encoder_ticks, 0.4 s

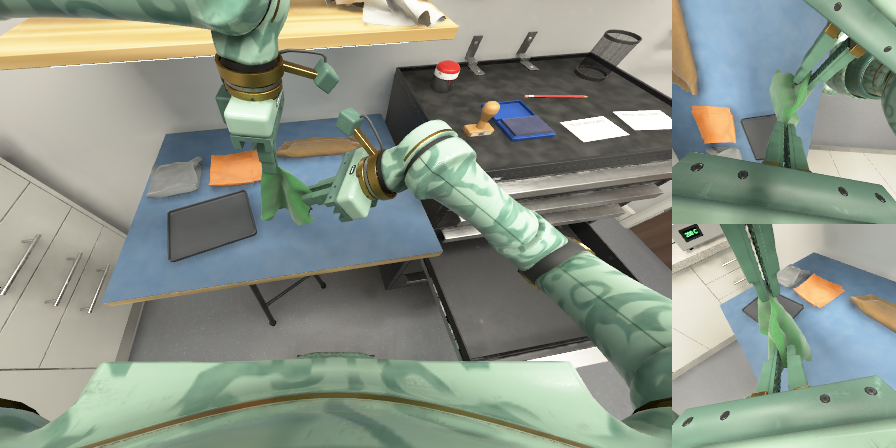R joints 53 25 -51 128 80 -85 31, 417 43 986, 24 76 -60, 95 -30 0, 10. L joints 124 28 -101 109 144 -109 23, 436 108 1042, 0 11 -99, -100 1 0, 4. Torso joints 281. Base. Head 0 58. Camera 159 0 1301, 53 0 -85, 0 -100 0
2654,2331,1471,3508,2957,1085,2396,10,3456,2362,895,3287,3683,810,2304,4,281,0,0,2048,2047,2708

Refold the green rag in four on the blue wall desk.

2774,2358,1431,3464,3146,991,2386,6,3429,2373,916,3305,3655,850,2300,1,281,0,0,2048,2047,2708
